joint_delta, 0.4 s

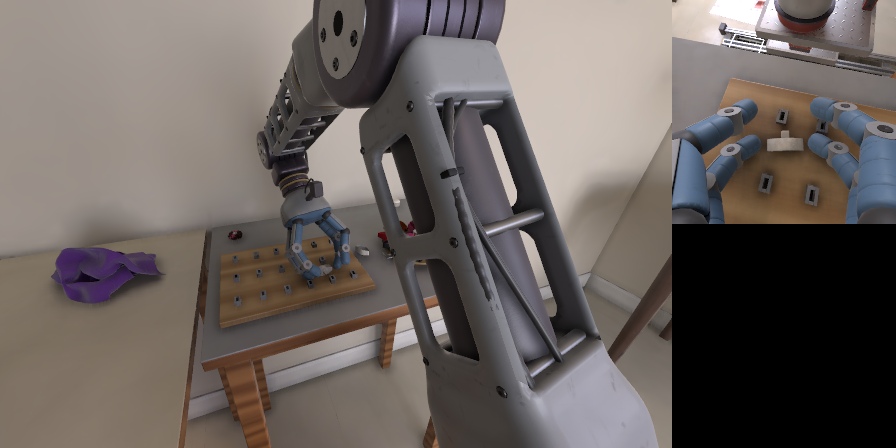R joints -8 29 92 -4 102 -96, 723 42 39, -66 -17 -73, -26 97 1, 44, tips 18 -30 146, 18 30 146, -18 30 146, -18 -30 146. Torso joints 125. Base. Head -19 28. Camera 327 160 344, 83 -29 -47, -33 -94 0

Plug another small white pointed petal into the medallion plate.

R500501502501497500491t500503500i500495500m500495500r500504500 B500500500
